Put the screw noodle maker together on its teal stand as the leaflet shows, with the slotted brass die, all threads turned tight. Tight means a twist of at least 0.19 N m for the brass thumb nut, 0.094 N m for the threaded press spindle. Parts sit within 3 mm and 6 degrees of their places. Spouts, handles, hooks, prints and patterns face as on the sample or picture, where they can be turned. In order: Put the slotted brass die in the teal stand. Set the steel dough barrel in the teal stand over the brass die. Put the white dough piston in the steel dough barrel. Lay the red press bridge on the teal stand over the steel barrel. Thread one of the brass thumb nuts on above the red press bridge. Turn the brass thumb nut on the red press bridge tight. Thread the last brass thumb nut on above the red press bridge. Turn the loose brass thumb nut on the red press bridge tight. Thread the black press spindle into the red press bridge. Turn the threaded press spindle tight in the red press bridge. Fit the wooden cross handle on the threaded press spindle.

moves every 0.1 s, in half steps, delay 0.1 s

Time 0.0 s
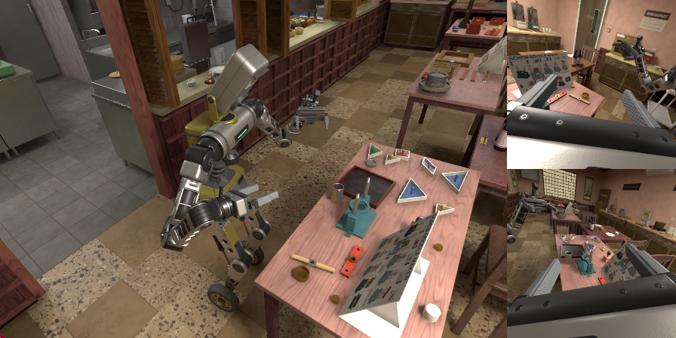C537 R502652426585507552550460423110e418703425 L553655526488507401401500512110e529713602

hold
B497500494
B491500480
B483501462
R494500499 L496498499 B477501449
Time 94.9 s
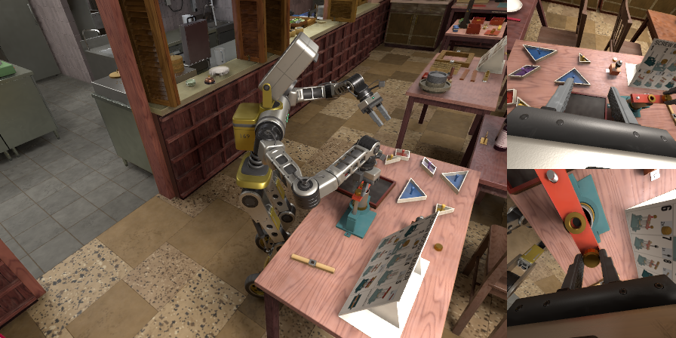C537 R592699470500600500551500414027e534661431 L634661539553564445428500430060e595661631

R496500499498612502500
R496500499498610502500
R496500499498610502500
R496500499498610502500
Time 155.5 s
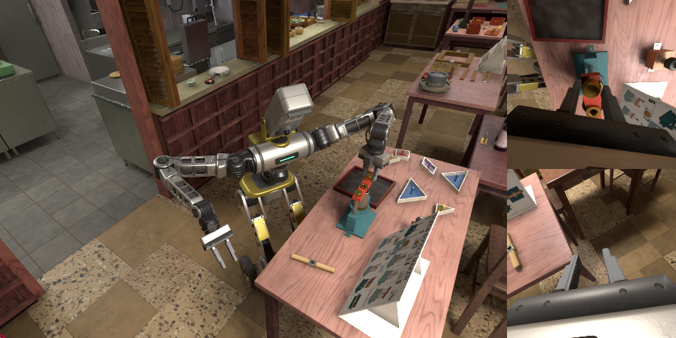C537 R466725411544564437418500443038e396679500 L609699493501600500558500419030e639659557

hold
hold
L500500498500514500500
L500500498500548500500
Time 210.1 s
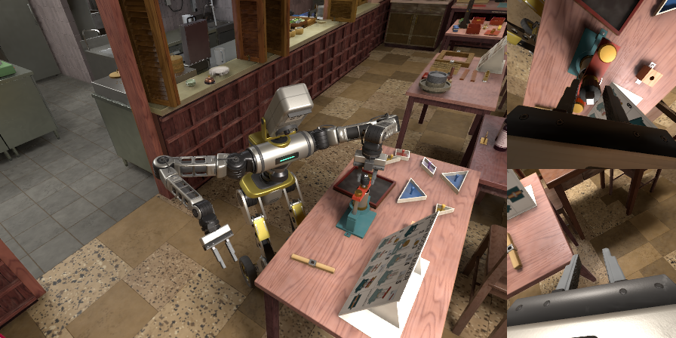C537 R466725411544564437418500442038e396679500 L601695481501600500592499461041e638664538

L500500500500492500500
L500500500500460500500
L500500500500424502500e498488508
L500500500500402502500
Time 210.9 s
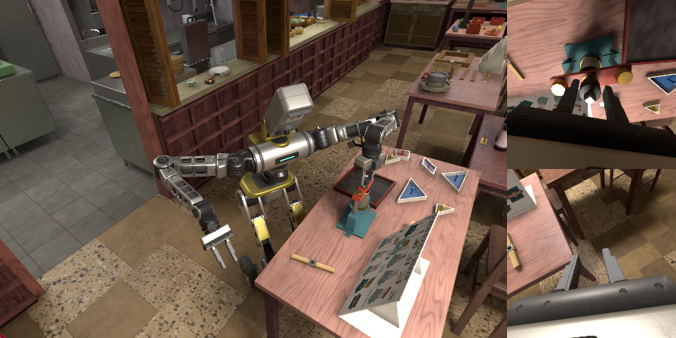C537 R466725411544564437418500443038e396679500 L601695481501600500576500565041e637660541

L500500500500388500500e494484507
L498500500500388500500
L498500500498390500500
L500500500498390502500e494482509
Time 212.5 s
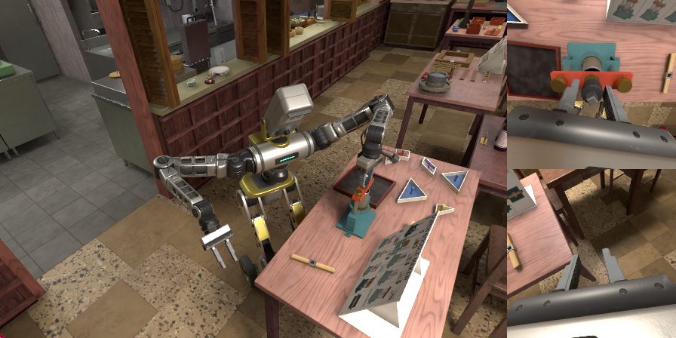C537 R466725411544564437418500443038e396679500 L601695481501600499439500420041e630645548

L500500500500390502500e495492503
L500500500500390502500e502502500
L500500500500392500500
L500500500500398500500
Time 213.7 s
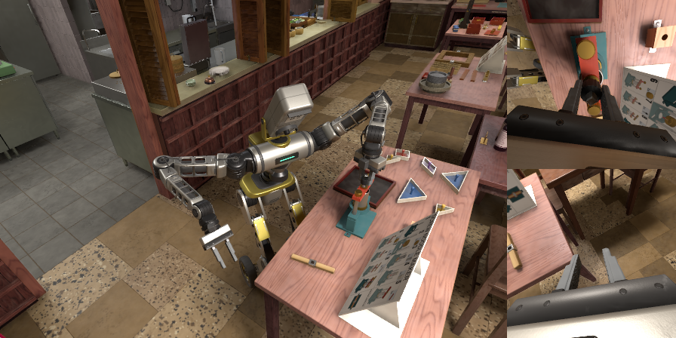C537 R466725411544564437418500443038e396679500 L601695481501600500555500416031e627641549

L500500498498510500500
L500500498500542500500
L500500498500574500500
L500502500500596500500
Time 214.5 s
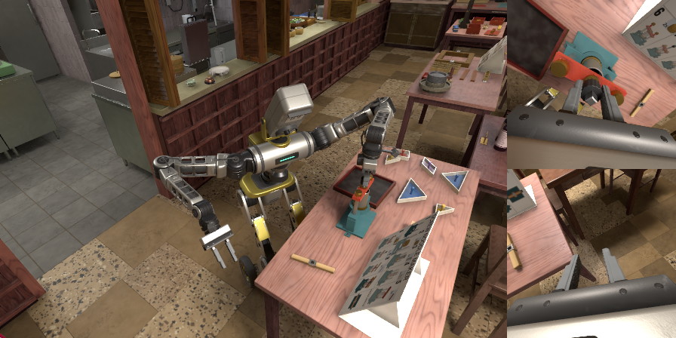C537 R466725411544564437418500443038e396679500 L601695481500600500440500420031e632648546

L500502502498610498500
L502502502498612498500e509516496
L502502502498612498500
L502502502498610498500
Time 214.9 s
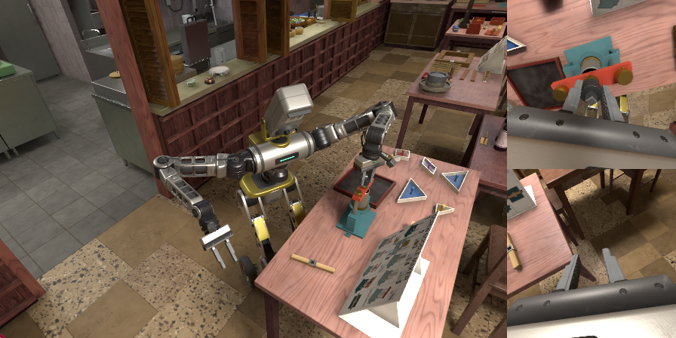C537 R466725411544564437418500443038e396679500 L601696481500600500402500481031e634652544

L503502503498610498500
L503502503498612498500e507514497
L503502503498612498500
L505502503498610498500
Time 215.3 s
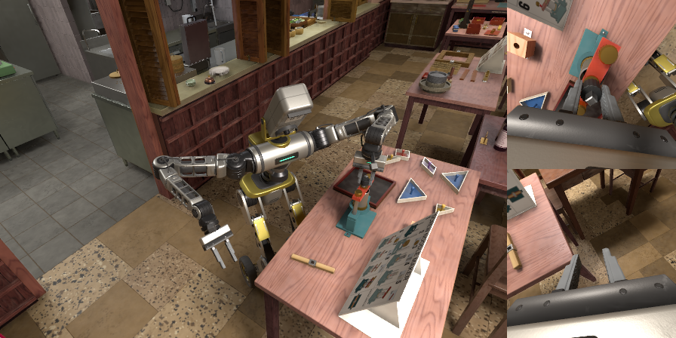C537 R466725411544564437418500443038e396679500 L600696481500600501420500560031e636656542

L505502503498610498500
L505502503498610498500e506514499
L506502501498610498500
L506502501498610498500
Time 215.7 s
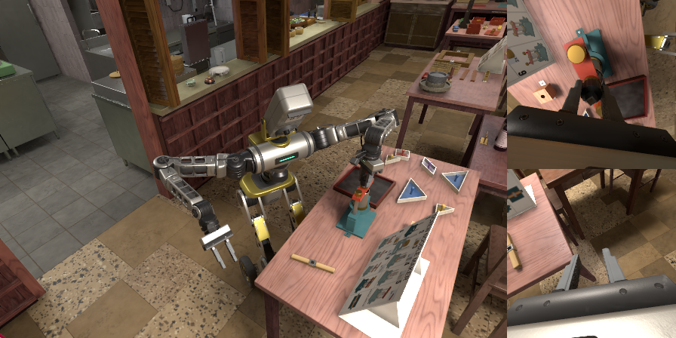C537 R466725411544564437418500443038e396679500 L600696481500600501491499600031e637660541

L506502501498610500500e506514499
L506502499498610500500
L506502499498610500500
L506502499498610500500e504514499
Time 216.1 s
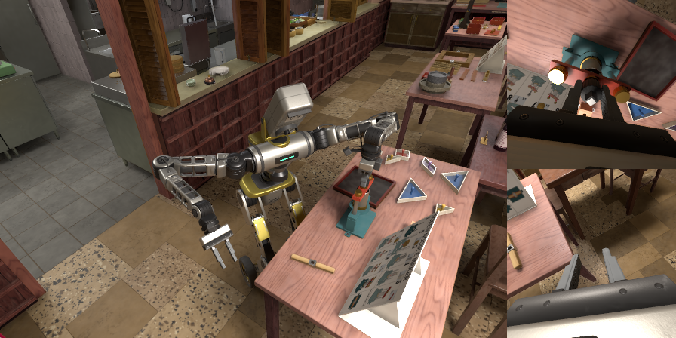C537 R466725411544564437418500443038e396679500 L600697481500600501568499574031e638663539

L506502499498610500500
L505502497498610500500
L505502497498608500500e505516497
L505502497498600500500
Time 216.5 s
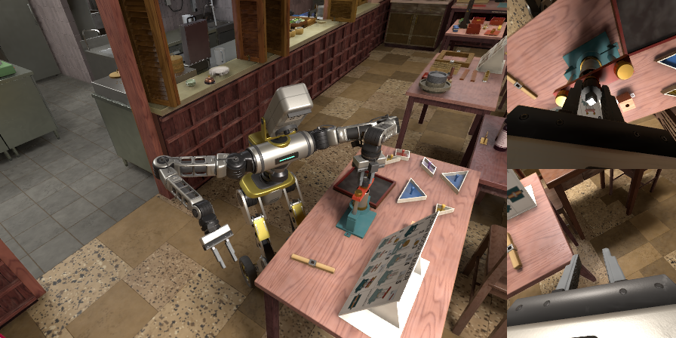C537 R466725411544564437418500442038e396679500 L601697482501600501600499500031e638666538

L505502497498584500500
L503502497498548500500
L502500498498516500500
hold
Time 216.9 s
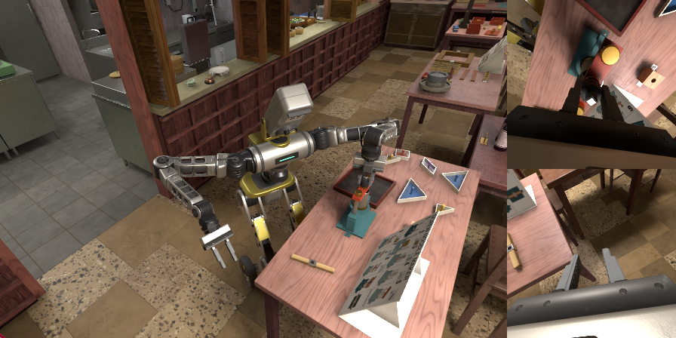C537 R466725411544564437418500442038e396679500 L601697482501600500592499461031e639668537

hold
L502500498498498500510
hold
hold
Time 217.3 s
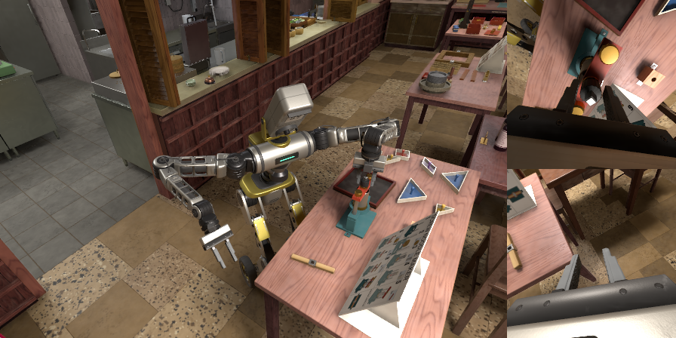C537 R466725411544564437418500443038e396679500 L601697481501600500592499461041e639668537

hold
L500500500500492500500
L500500500500460500500e499490506
L500500500500426500500
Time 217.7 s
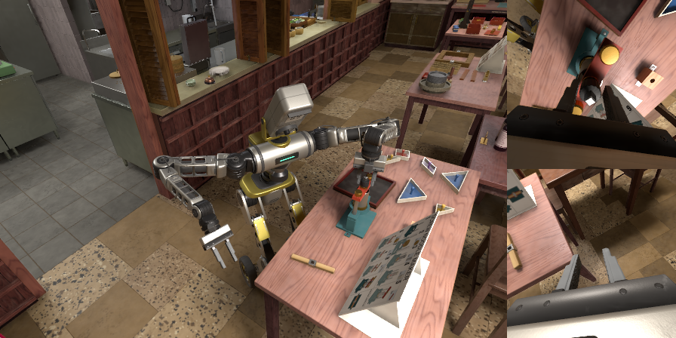C537 R466725411544564437418500443038e396679500 L601697481501600500596499473041e639667538

L500500500498404502500
L500500498498392502500e498486510
L500500500500390500500
L498500500500390500500
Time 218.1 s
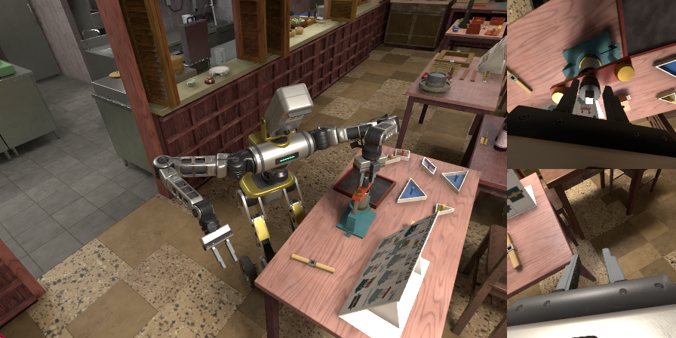C537 R466725411544564437418500443038e396679500 L601697481501600500588499548041e638664539

L498500500500388502500e496484507
L500500500498388502500
L500498500498390500500
L500500500500390500500e496486507
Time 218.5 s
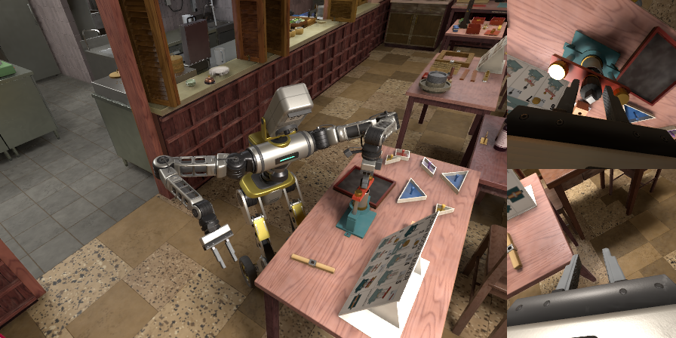C537 R466725411544564437418500443038e396679500 L601697481501600500523500597041e638661541

L500500500500390502500
L500500500498390502500
L500500500500388500500e494482509
L500500500500388500500
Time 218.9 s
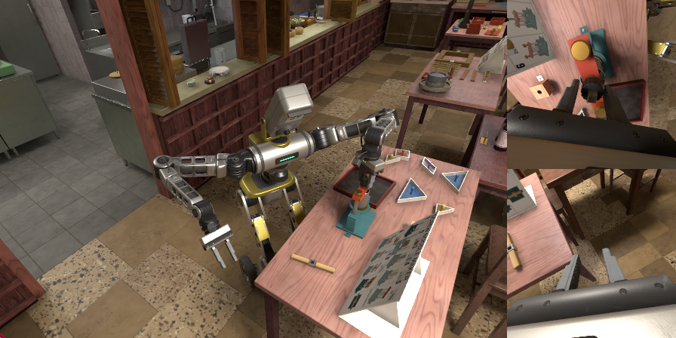C537 R467725411544564437418500443038e396679500 L601697481501600500443501582041e636658542

L500498500498390500500
L500500500498390502500e494484509
L500500500500388502500
L500498500500388500500
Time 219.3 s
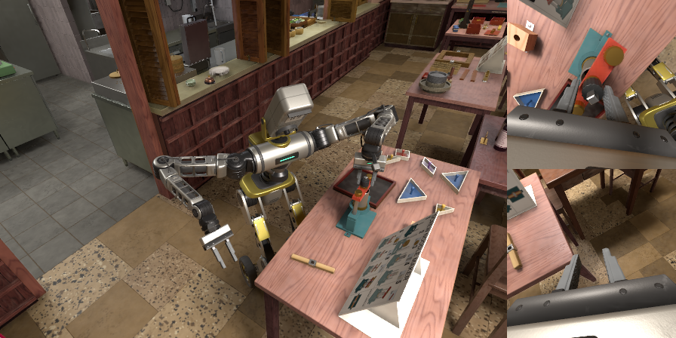C537 R466725411544564437418500442038e396679500 L601697481501600500401501512041e635655544

L500500500500390500500e492482507
L500500500500390502500
L500500500498390500500
L500500500498390500500e488478508
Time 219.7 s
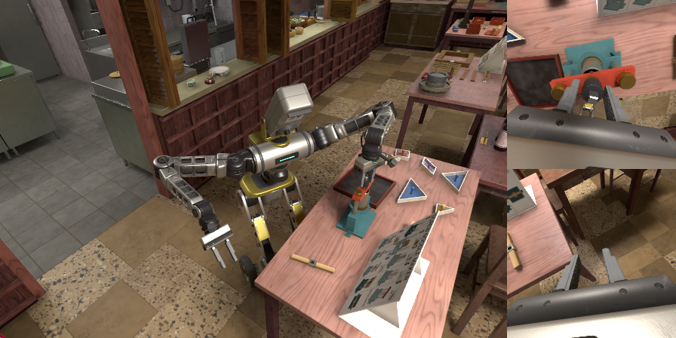C537 R466725411544564437418500443038e396679500 L601697481501600500424500435041e634651545

L498500500500390500500
L500498500500388502500
L500500500500388502500e488480510
L500500500500392500500
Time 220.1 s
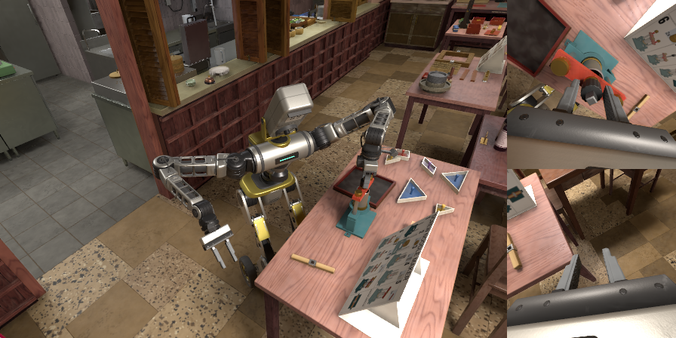C537 R467725411544564437418500443038e396679500 L601697481500600500498500400041e631646547

L500498500500400500500
L500500500500416500500
L500500500500452500500
hold
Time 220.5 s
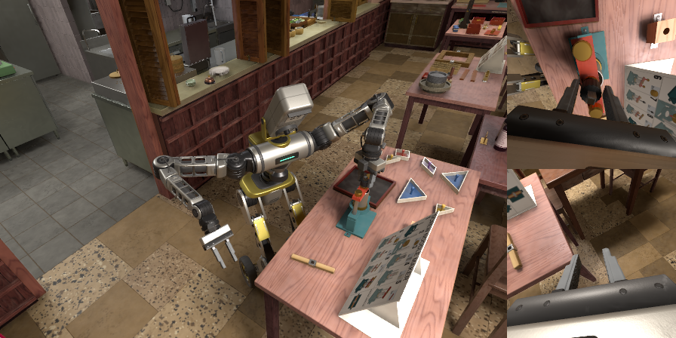C537 R466725411544564437418500442038e396679500 L601697481501600500554499416041e629643548

L500500500500498500500
L500500500500500500460
hold
hold
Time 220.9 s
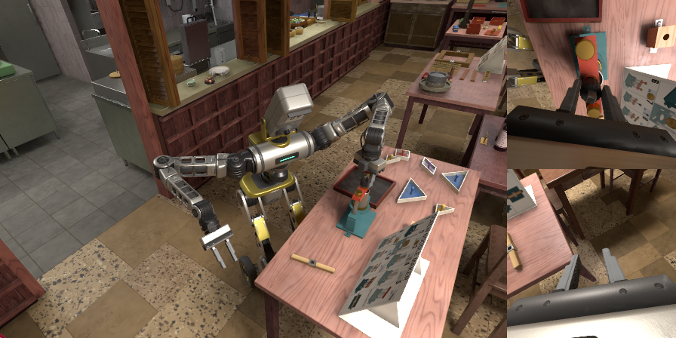C537 R466725411544564437418500443038e396679500 L601697481501600500555500416031e629643548

hold
L502500498498506500500
L502502498500528500500
L502502498500554500500e504506499
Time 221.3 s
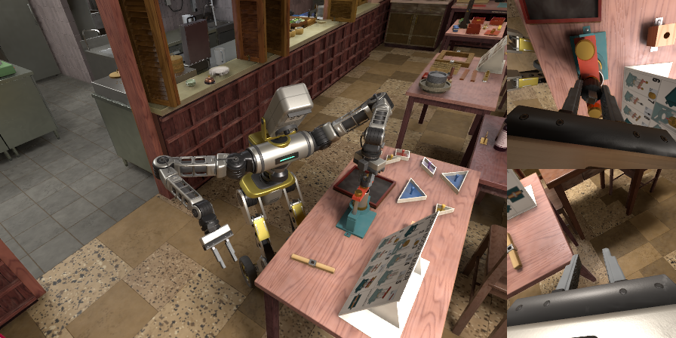C537 R466725411544564437418500443038e396679500 L601697481501600500547500412031e629644548

L502502498500582500500
L502502500500602500500
L502502500500610500500
L502502500500610498500
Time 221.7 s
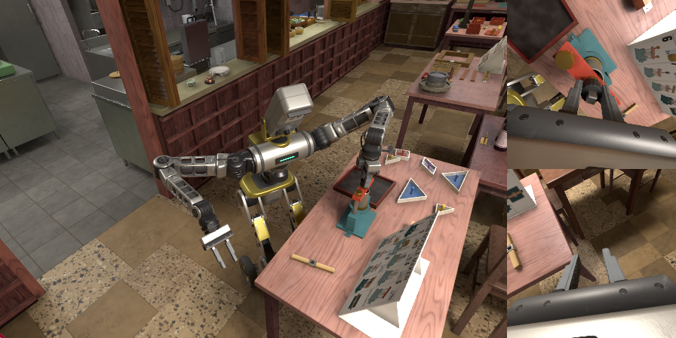C537 R466725411544564437418500443038e396679500 L601697481500600500478500402031e632648546

L502502500500610498500e510516494
L502502500500610498500
L502502500498610498500
L502502502498610498500
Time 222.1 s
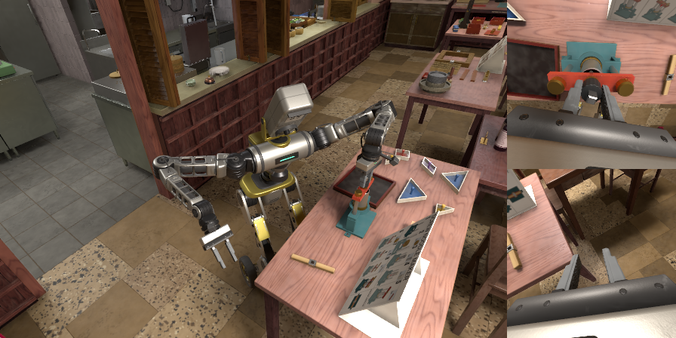C537 R466725411544564437418500443038e396679500 L601698481500600500413500450031e634652545

L502502502498610498500e507514497
L503502503498610498500
L503502503498612498500
L503502503498612498500
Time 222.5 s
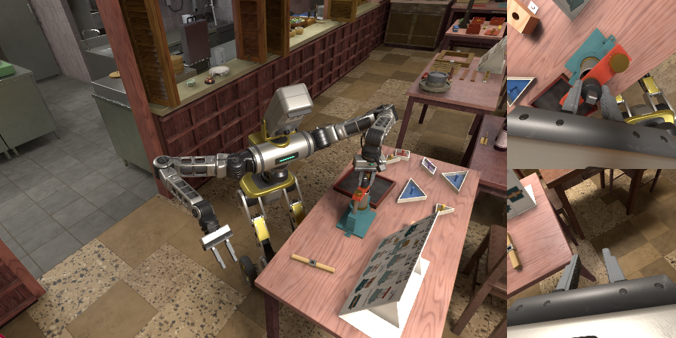C537 R466725411544564437418500443038e396679500 L601698481500600501405500531031e636656543

L503502503498610498500e507514497
L504502501498610498500
L506502501498610498500
L506502501498610498500e506514499
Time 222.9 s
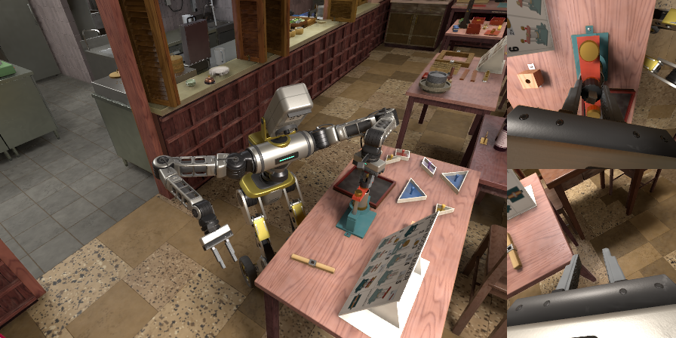C537 R466725411544564437418500443038e396679500 L600698481500600501459499591031e637660541

L506502501498610500500
L506502501498610500500
L506502501498610500500e504514499
L506502499498610500500
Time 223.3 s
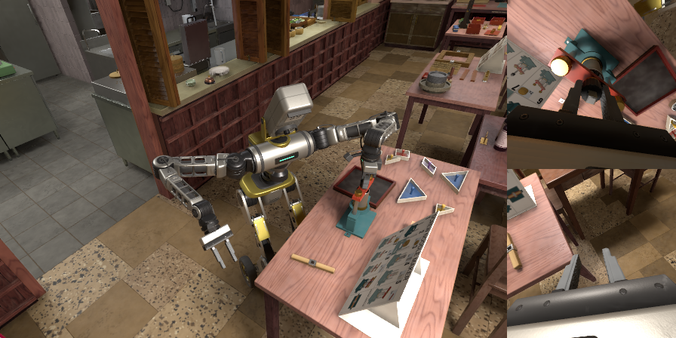C537 R466725411544564437418500443038e396679500 L600699481500600501540499592031e638662540

L506502499498610500500
L500504502498612500500e504512499
L497504505498592500500
L501504506500564500500
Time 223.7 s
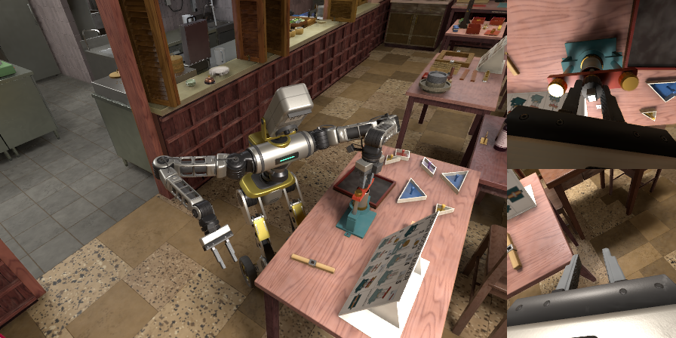C537 R466725411544564437418500443038e396679500 L601699480501600499589500545032e638665539

L501504506502538500500
hold
hold
L502500500500500500500
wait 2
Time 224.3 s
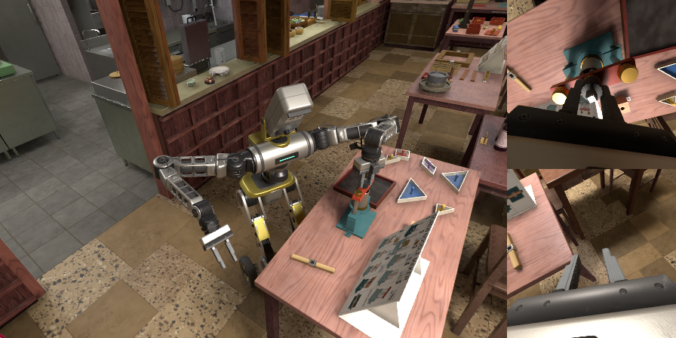C537 R466725411544564437418500442038e396679500 L601699481500600499595500532031e639665539

hold
L500500500
hold
hold
hold
L500500500500500500512
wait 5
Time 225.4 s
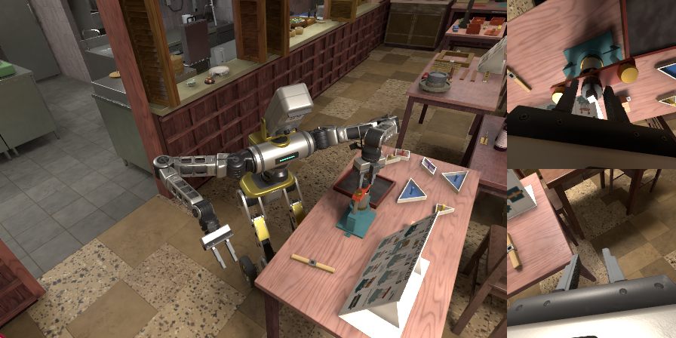C537 R466725411544564437418500443038e396679500 L601699481500600499595500532043e639665539

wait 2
R520502504500498500509 L502482502500506500500e495484503
R545504510500494500500 L503462505502506498500e490468506
R570508517498488500500 L512452501504496501500e484458507
R588510521498484500500 L524454495508486502500e482456508
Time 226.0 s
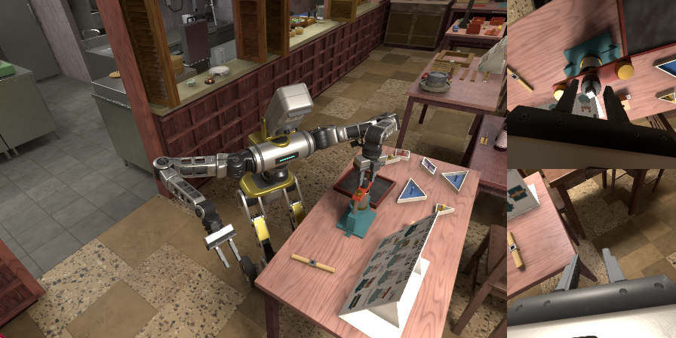C537 R473725413546564439420500440038e397681495 L601693481501600500595499530043e637660540

R601512526500480498500 L533472491509476504500e485466505
R605512527500478498500 L537494492513470505500e490478500
R607512527498476500500 L537506492513468507500e492484498
R607512527498476500500 L533508491513466507500
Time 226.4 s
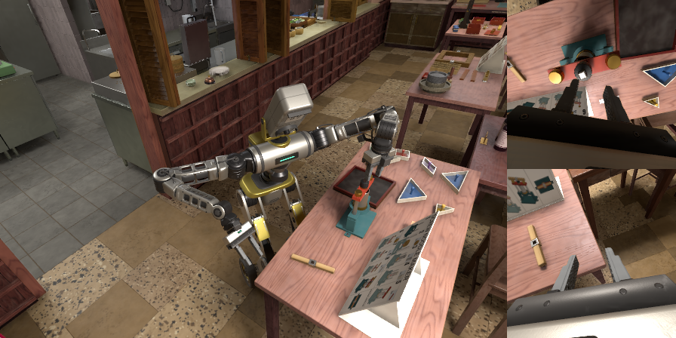C537 R495728418555563446430500428047e402687478 L609689479496600508588499547043e634654540

R607512527500476498500 L528508492512466509500
R607514527500476498500 L528508492512468509500
R605516527498476498500 L528510494512468511500
R601518524498478498500 L524510493510466510500
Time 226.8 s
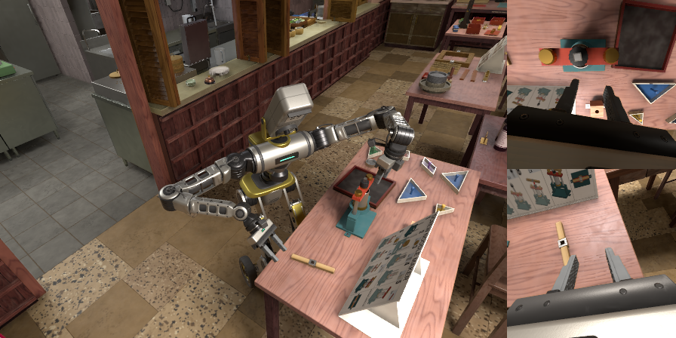C537 R518731424565563457445500417047e414695460 L615690478487598516573499568043e634655538

R592524520500484498500e568534439 L524510493510466510500
R577528514500488500500e564524450 L522510492510468512500
R556530506500492500500e548524467 L523510491508468512500
R535528499500496500500 L521510490507468514500
